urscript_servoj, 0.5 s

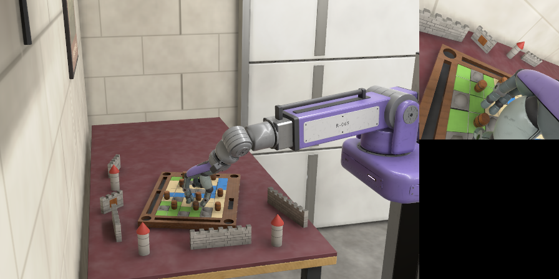R joints -10 85 29 -35 -63 63, 650 14 52, 4 -2 -100, 72 -69 5, 28, tips 15 26 122, 24 69 123, 6 69 123, -9 31 77, -18 32 69. Torso joints 608. Base. Camera 909 1299 672, -22 -92 -32, -97 23 -1
servoj([-0.1664, 1.4916, 0.029, -0.6039, -1.1047, 1.1080])
rq_move(178)
set_thumb([0.015, 0.026, 0.122])
set_index([0.024, 0.069, 0.123])
set_middle([0.006, 0.069, 0.123])
set_ring([-0.009, 0.031, 0.077])
set_little([-0.018, 0.032, 0.069])
set_torso([0.608])
set_base([0.000, 0.000, 0.0000])

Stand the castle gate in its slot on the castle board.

servoj([-0.0902, 1.5827, 0.108, -0.5626, -1.1793, 1.0209])
rq_move(175)
set_thumb([0.015, 0.025, 0.122])
set_index([0.024, 0.070, 0.123])
set_middle([0.006, 0.070, 0.123])
set_ring([-0.009, 0.031, 0.078])
set_little([-0.018, 0.033, 0.071])
